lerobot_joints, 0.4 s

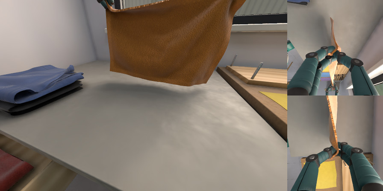R joints 108 55 -51 80 99 -100 57, 569 -124 1078, 8 26 -96, 100 -8 6, 0, tips 0 -5 145, 12 4 146, -12 4 148. L joints 106 67 -53 69 -74 100 28, 593 252 1083, 6 -34 -94, 100 -6 8, 0, tips 0 2 144, 12 -8 148, -12 3 144. Torso joints 423. Base. Head 14 32. Camera 189 22 978, 83 21 -52, 25 -97 0
{"right_j1.pos": 108.1, "right_j2.pos": 55.2, "right_j3.pos": -51.2, "right_j4.pos": 80.4, "right_j5.pos": 99.3, "right_j6.pos": -99.6, "right_j7.pos": 56.8, "right_grip.pos": 0, "right_thumb_x.pos": 0.0, "right_thumb_y.pos": -4.9, "right_thumb_z.pos": 144.7, "right_index_x.pos": 11.5, "right_index_y.pos": 3.5, "right_index_z.pos": 146.3, "right_middle_x.pos": -11.5, "right_middle_y.pos": 4.2, "right_middle_z.pos": 147.6, "left_j1.pos": 105.9, "left_j2.pos": 66.8, "left_j3.pos": -53.2, "left_j4.pos": 68.9, "left_j5.pos": -73.6, "left_j6.pos": 100.3, "left_j7.pos": 28.3, "left_grip.pos": 0, "left_thumb_x.pos": 0.0, "left_thumb_y.pos": 2.1, "left_thumb_z.pos": 144.3, "left_index_x.pos": 11.5, "left_index_y.pos": -8.2, "left_index_z.pos": 147.6, "left_middle_x.pos": -11.5, "left_middle_y.pos": 2.6, "left_middle_z.pos": 144.0, "t1.pos": 423.0, "forward.pos": 0.0, "left.pos": 0.0, "turn_left.pos": 0.0, "pan.pos": 14.3, "tilt.pos": 31.5}

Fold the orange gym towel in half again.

{"right_j1.pos": 108.1, "right_j2.pos": 55.2, "right_j3.pos": -51.3, "right_j4.pos": 80.3, "right_j5.pos": 99.3, "right_j6.pos": -99.6, "right_j7.pos": 56.8, "right_grip.pos": 0, "right_thumb_x.pos": 0.0, "right_thumb_y.pos": 24.7, "right_thumb_z.pos": 124.6, "right_index_x.pos": 11.5, "right_index_y.pos": -19.7, "right_index_z.pos": 132.1, "right_middle_x.pos": -11.5, "right_middle_y.pos": -23.6, "right_middle_z.pos": 131.4, "left_j1.pos": 105.9, "left_j2.pos": 66.8, "left_j3.pos": -53.2, "left_j4.pos": 68.9, "left_j5.pos": -73.6, "left_j6.pos": 100.3, "left_j7.pos": 28.2, "left_grip.pos": 0, "left_thumb_x.pos": 0.0, "left_thumb_y.pos": -26.1, "left_thumb_z.pos": 124.1, "left_index_x.pos": 11.5, "left_index_y.pos": 19.8, "left_index_z.pos": 131.9, "left_middle_x.pos": -11.5, "left_middle_y.pos": 20.8, "left_middle_z.pos": 132.7, "t1.pos": 423.0, "forward.pos": -0.1, "left.pos": 0.0, "turn_left.pos": 0.0, "pan.pos": 14.4, "tilt.pos": 31.5}
